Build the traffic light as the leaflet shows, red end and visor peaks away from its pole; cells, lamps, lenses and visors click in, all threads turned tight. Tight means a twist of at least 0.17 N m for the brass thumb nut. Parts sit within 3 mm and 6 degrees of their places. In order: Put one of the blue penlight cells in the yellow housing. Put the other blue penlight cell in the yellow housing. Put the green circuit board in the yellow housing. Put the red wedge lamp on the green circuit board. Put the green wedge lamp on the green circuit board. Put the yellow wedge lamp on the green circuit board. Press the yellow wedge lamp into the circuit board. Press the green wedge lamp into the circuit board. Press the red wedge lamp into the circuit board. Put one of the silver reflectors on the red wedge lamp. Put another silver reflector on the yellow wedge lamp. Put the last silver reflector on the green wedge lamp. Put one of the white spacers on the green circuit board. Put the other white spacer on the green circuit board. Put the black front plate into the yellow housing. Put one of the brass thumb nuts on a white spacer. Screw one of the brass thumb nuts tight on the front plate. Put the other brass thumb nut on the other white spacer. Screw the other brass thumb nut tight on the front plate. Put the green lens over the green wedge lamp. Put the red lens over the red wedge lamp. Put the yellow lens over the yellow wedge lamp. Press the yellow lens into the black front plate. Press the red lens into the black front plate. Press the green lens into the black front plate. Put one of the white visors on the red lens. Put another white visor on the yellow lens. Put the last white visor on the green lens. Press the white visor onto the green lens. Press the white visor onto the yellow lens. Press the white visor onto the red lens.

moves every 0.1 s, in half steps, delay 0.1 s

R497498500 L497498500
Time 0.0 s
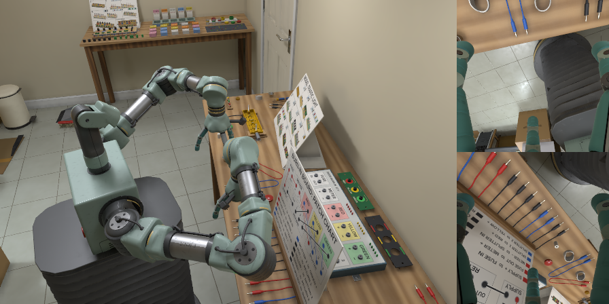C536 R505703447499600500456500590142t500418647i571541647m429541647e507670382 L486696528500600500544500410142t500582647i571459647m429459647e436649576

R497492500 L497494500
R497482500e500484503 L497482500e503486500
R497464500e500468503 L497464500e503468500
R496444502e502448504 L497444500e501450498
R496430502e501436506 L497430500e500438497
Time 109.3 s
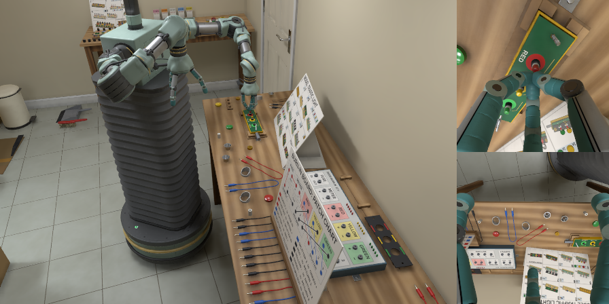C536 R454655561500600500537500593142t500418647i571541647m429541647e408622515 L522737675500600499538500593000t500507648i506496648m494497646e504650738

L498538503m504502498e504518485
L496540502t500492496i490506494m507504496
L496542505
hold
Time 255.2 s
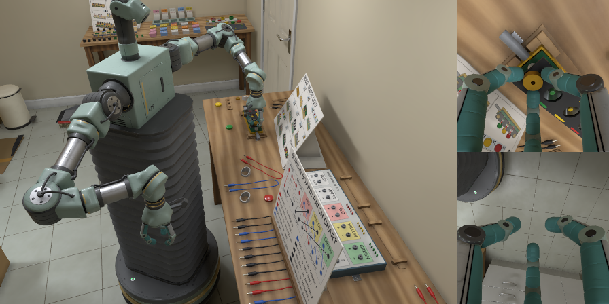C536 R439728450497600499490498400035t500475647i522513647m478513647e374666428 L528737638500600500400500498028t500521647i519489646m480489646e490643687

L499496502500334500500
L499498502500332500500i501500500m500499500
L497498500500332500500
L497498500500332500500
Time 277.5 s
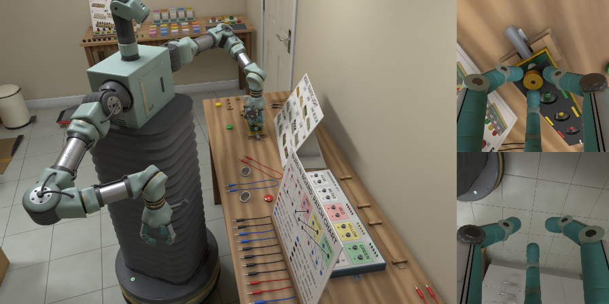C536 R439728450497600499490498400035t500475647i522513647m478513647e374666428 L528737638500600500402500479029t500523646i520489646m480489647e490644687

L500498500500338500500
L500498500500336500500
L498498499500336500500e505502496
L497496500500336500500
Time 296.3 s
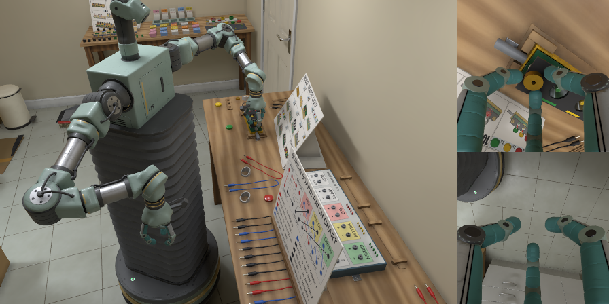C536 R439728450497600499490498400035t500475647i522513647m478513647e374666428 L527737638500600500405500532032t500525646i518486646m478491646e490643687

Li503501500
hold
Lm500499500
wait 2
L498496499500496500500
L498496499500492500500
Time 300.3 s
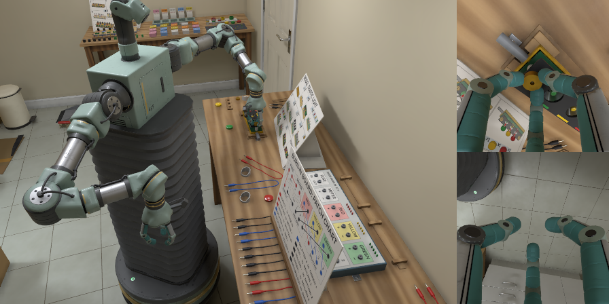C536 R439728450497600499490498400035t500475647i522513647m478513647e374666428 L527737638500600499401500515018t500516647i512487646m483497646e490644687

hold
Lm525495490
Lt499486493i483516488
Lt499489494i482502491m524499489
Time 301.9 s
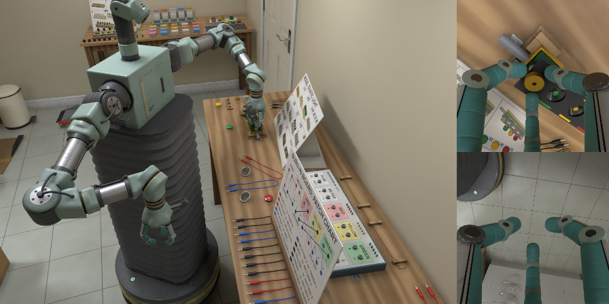C536 R439728450497600499490499400035t500475647i522513647m478513647e374666428 L528737637500600500401500516038t500527646i524493645m476485646e491644686

Lm501502500
Lt500499500i498501500m501502500
hold
hold
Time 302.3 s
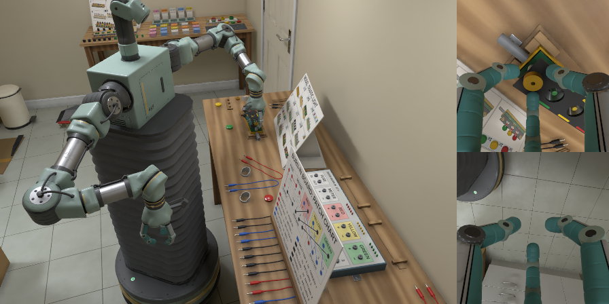C536 R439728450497600499490498400035t500475647i522513647m478513647e374666428 L528737638500600500401500516037t500527647i524487647m477487647e490644687

hold
L497476500
L497456500
L497440500
L497438500
L497452500
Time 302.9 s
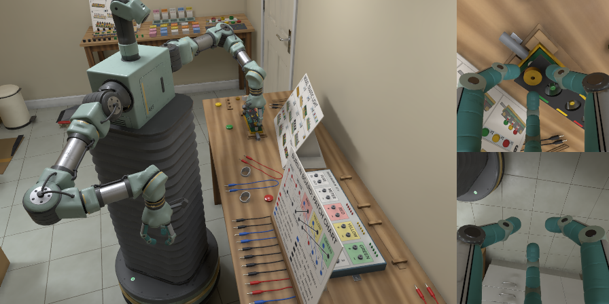C536 R439728450497600499490498400035t500475647i522513647m478513647e374666428 L528733638500600500401500516037t500527647i523487647m477487647e489643688

hold
hold
L500494500
hold
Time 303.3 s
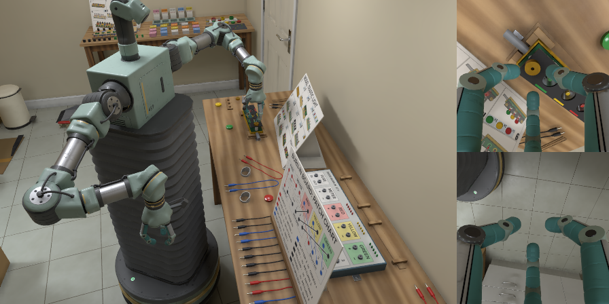C536 R439728450497600499490498400035t500475647i522513647m478513647e374666428 L527727638500600500401500516037t500527647i523487647m477487647e487642689

hold
L497498510500482500500t500501500i501499500m499499500
L494500521500462500500
L492502537500432500500
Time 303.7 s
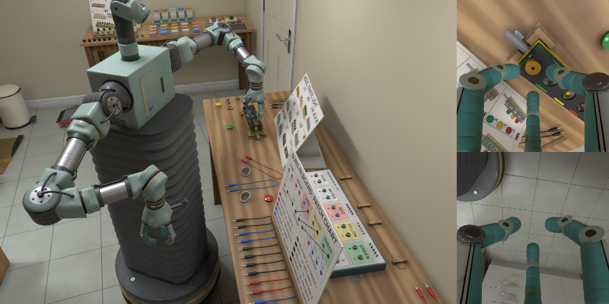C536 R439728450497600499490498400035t500475647i522513647m478513647e374666428 L528727638500600500401500515037t500527647i524487647m477487647e487642689

L488502549500408500500
L486504557498390499500
L484504563498380499500
L486504565498378499500
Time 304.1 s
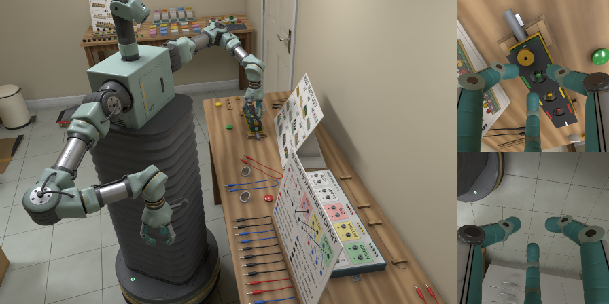C536 R439728450497600499490498400035t500475647i522513647m478513647e374666428 L526728644500600500403500474039t500528647i524486647m476486647e482643692

L486504565500376500500
L486502565500376500500
L486502565500376500500
L486502565500376500500
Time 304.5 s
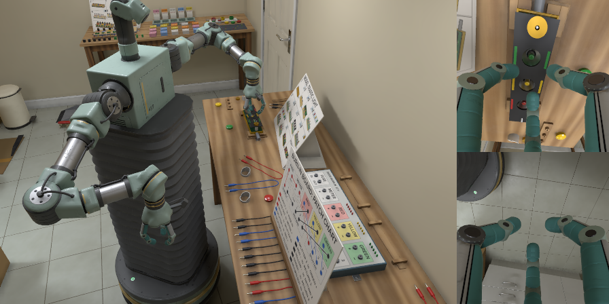C536 R439728450497600499490498400035t500475647i522513647m478513647e374666428 L524729654500600500438500421039t500528647i524486647m476486647e474644696

L486504565500376500500e455508516
L484504566500374500500e456512514
L483504565500374500500
L484502563500376500500
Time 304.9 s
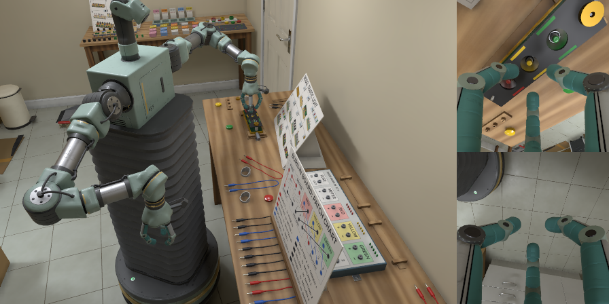C536 R439728450497600499490498400035t500475647i522513647m478513647e374666428 L523730663500600500498500400039t500528647i524486647m476486647e467645699

L484504563500376500500
L484504563500376500500
L486504565500376500500e463516509
L486504565500376500500e463516509
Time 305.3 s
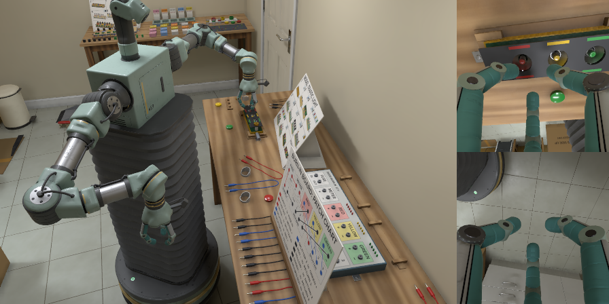C536 R439728450497600499490498400035t500475647i522513647m478513647e374666428 L520731673500600500559500419039t500528647i524486647m476486647e461646701

L486504565500376500500e464520508
L484504563500374500500e465522506
L484502563500374500500
L484504563500374500500
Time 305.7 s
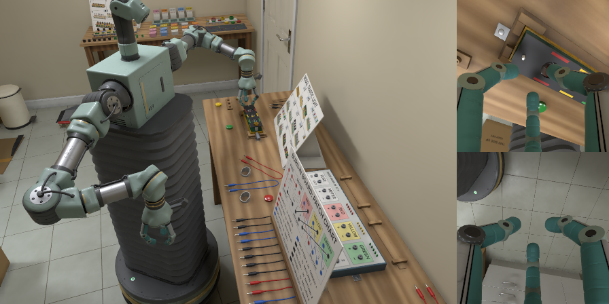C536 R439728450497600499490498400035t500475647i522513647m478513647e374666428 L519731683500600500596500472039t500528647i524486647m476486647e455649703

L486504565501376498500
L486504565500376500500e473522502
L486502565500376500500e476522502
L486502565500376500500e477528500
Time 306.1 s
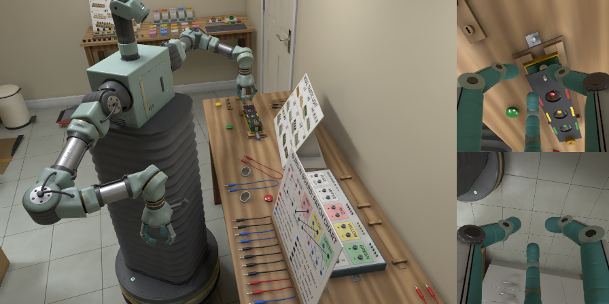C536 R439728450497600499490498400035t500475647i522513647m478513647e374666428 L517732693500600500593500536039t500528647i524486647m476486647e450651703

L484504563500376500500e483526499
L484504563500376500500e481526498
L484504563500376500500e487526497
L484502563500376500500e490526497
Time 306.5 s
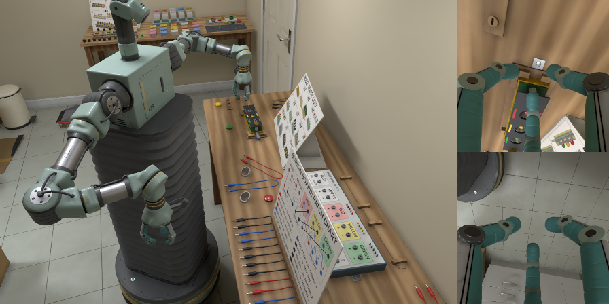C536 R439728450497600499490498400035t500475647i522513647m478513647e374666428 L515733702500600500552500585039t500528647i524486647m476486647e447656703

L484502563500376500500e492526497
L486504565502376501500e494526495
L486504565502376501500e495528494
L484504563500376500500
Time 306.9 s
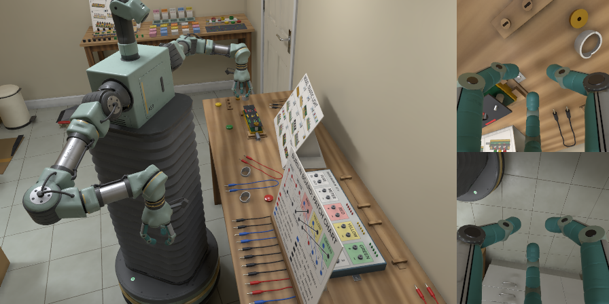C536 R439728450497600499490498400035t500475647i522513647m478513647e374666428 L513734712500600500490500600039t500528647i524486647m476486647e445659703

L484502563500376500500
L484504563500376500500
L484504563500376500500e506524492
L485506562500376500500e512526491
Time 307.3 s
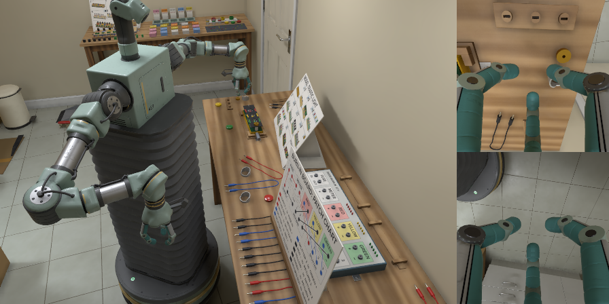C536 R439728450497600499490498400035t500475647i522513647m478513647e374666428 L511735722500600500432500573039t500528647i524486647m476486647e445663702

L486512560500382500500e516528489
L489524547500404500500e519528489
L492534534502432501500
L494530518502460501500
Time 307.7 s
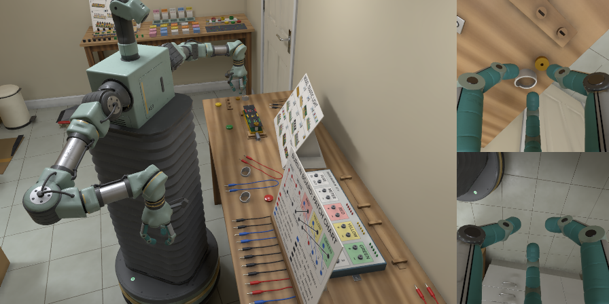C536 R439728450497600499490498400035t500475647i522513647m478513647e374666428 L509737731500600499402500520039t500528647i524486647m476486647e447667701

hold
hold
hold
hold
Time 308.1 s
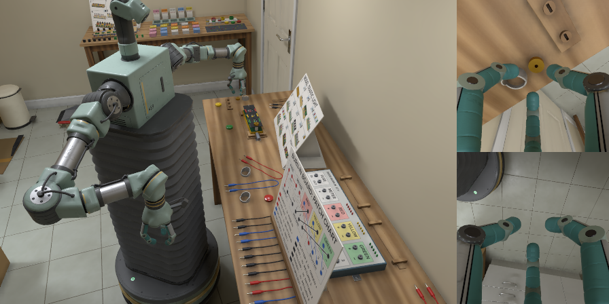C536 R439728450497600499490498400035t500475647i522513647m478513647e374666428 L508741733499600499400499503039t500528647i524486647m476486647e448669700

L493510500501500498500
L489524501
L487538500
L490542500
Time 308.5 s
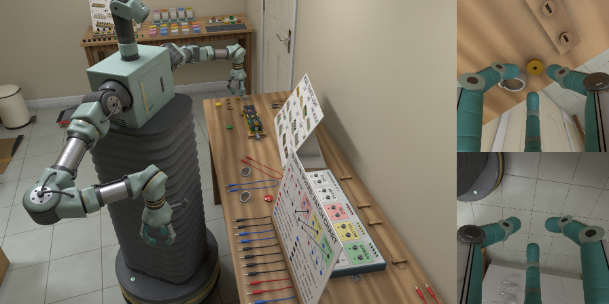C536 R439728450497600499490498400035t500475647i522513647m478513647e374666428 L508743734500600500400500503039t500528647i524486647m476486647e448670699

L493542500501502498500
L496538499
L498526499
hold
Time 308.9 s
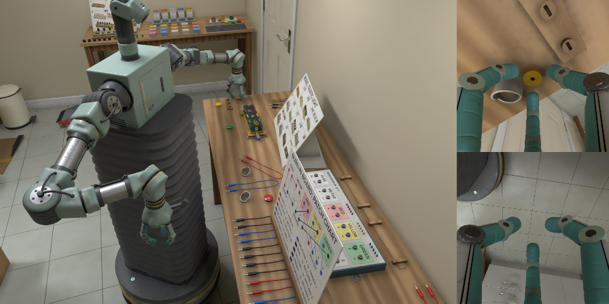C536 R439728450497600499490498400035t500475647i522513647m478513647e374666428 L507750734500600500400500503039t500528647i524486647m476486647e448674698

L498504499
hold
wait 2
Lt500496500i496502500m504502500
Lt500495500i496503500m504503500
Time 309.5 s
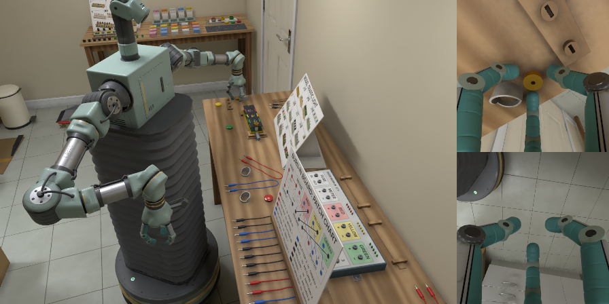C536 R439728450497600499490498400035t500475647i522513647m478513647e374666428 L507751734500600500400500503039t500528647i524486647m476486647e449675698

Lt500495500i496503500m504503500
Lt500495500i496503500m504503500
Lt500495500i496502500m505502500
Lt500495500i495502500m505502500
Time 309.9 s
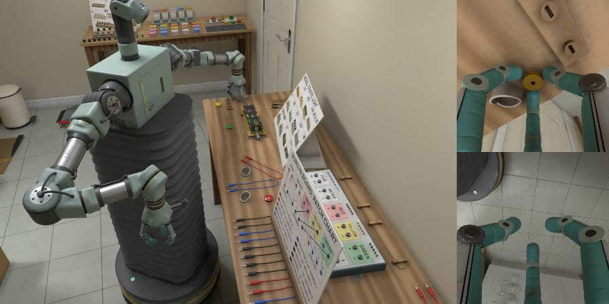C536 R439728450497600499490498400035t500475647i522513647m478513647e374666428 L507751734500600500400500503029t500522647i520488647m481489647e449675698

Lt500495500i495502500m505502500
Lt500499500i496503500m501501500
Lt500498499i498502499m503502499
Lt500495497i494504496m507505496
Lt500491496i490506495m511507494
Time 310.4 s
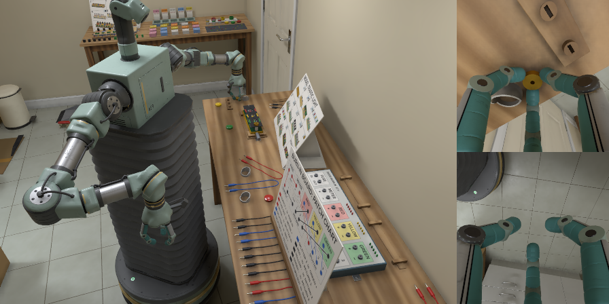C536 R439728450497600499490498400035t500475647i522513647m478513647e374666428 L507751734500600501400500503021t500518647i516490647m484490647e449675698

Lt500491496i489506495m512507494
hold
hold
L498494499
L498476499
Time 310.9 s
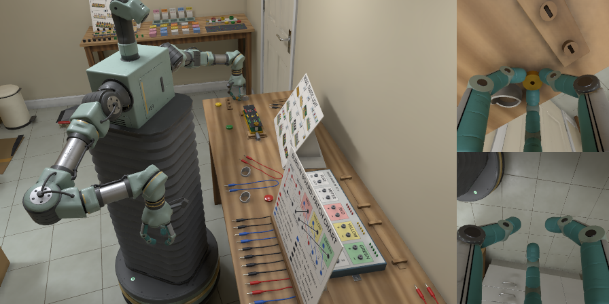C536 R439728450497600499490498400035t500475647i522513647m478513647e374666428 L507751734500600501400500503019t500517646i516491646m485491646e449675698

L500454493498502499500
L510436465498514499500e477476513
L521430427500528500500
L530434392500540500500
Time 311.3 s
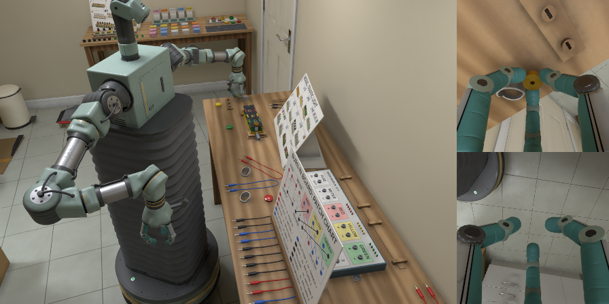C536 R439728450497600499490498400035t500475647i522513647m478513647e374666428 L508746732501600500400501506019t500517646i516491646m485491646e447672699

L536442371500548500500
L539446361500552500500
L540450357500556500500e516476505
L540450359500554500500e528464506
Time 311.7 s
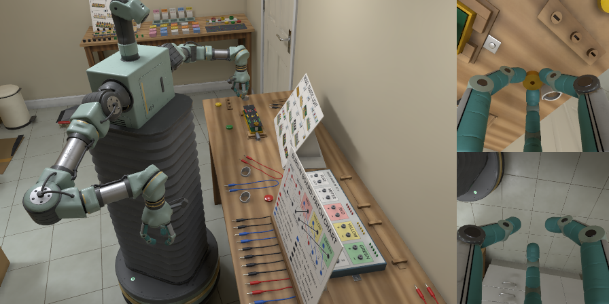C536 R439728450497600499490498400035t500475647i522513647m478513647e374666428 L513737713501600501405500530019t500517646i516491646m485491646e444669701

L537452364497552500500e540448508
L532458383497544500500e544438509
L524468407497536500500e544444506
L514480440
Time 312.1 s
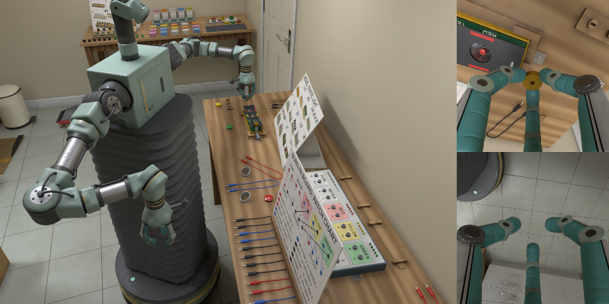C536 R439728450497600499490498400035t500475647i522513647m478513647e374666428 L519730693501600500416500554019t500517646i516491646m485491646e449662702

L507488468500512500500
hold
L498496496
L497496500498502499500
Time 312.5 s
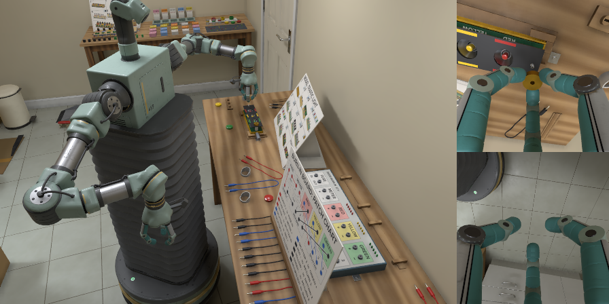C536 R439728450497600499490498400035t500475647i522513647m478513647e374666428 L521729688500600500420500560019t500517646i516491646m485491646e453658702

hold
hold
hold
L497512498e507490500
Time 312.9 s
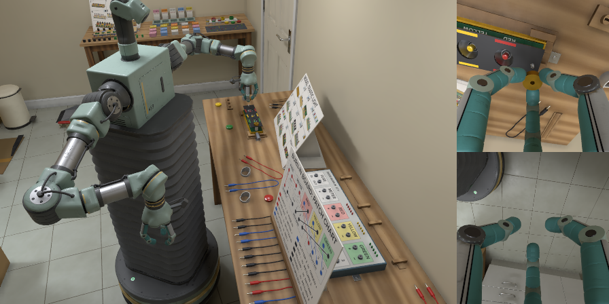C536 R439728450497600499490498400035t500475647i522513647m478513647e374666428 L521729688501600500421501561019t500517646i516491646m485491646e452658702

L497526498499500502500e513486500
L496534499e518484499
L497532500e516484499
L497530500e514490498
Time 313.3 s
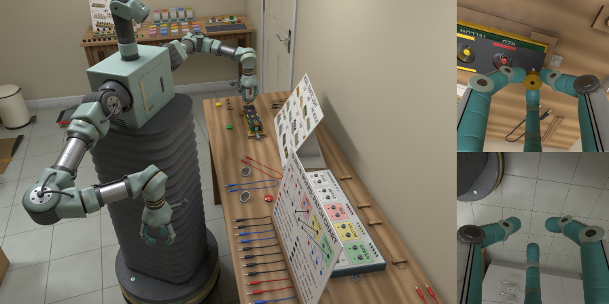C536 R439728450497600499490498400035t500475647i522513647m478513647e374666428 L521732687500600499421501561019t500517646i516491646m485491646e454656702

L497526500e514490498
L498518499
hold
hold
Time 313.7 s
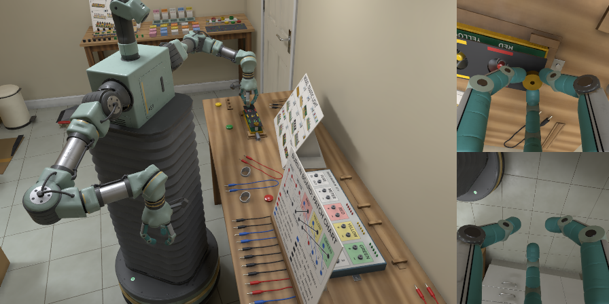C536 R439728450497600499490498400035t500475647i522513647m478513647e374666428 L521737688500600499421500561019t500517646i516491646m485491646e455655702

hold
hold
L497500500500510500500
L497500500500526500500e510482500
L497498500501552498500i490506494m510507495e517466501
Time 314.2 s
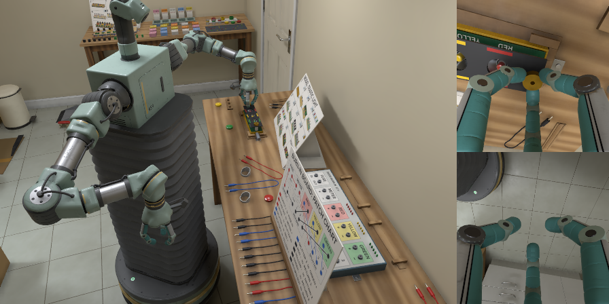C536 R439728450497600499490498400035t500475647i522513647m478513647e374666428 L521737688500600499422501562019t500517646i516491646m485491646e456654702

L497498500501578498500e522450501
L498498499501608498500
L498500499501632498500
L498500499501648498500
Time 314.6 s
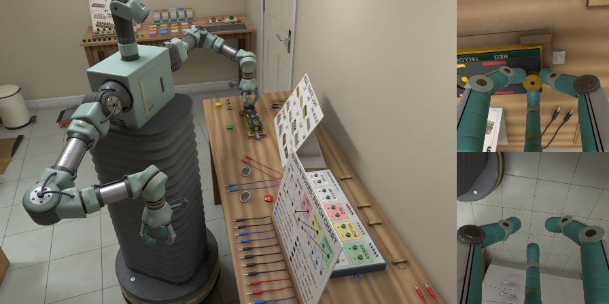C536 R439728450497600499490498400035t500475647i522513647m478513647e374666428 L521737688500600500452500588019t500517646i515491646m484492646e458648702

L498500499501654498500
L498498499501658498500
L498498499503658500500i491507496m511505495
L500500497503658500500
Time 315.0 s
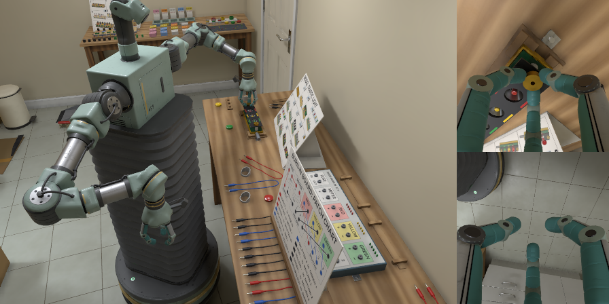C536 R439728450497600499490498400035t500475647i522513647m478513647e374666428 L521737688501600500529500596019t500517646i515491646m484492646e459645702

L500500497501658498500e508498496
L498500499500658500500
L498500499500658500500
L498500499501658498500
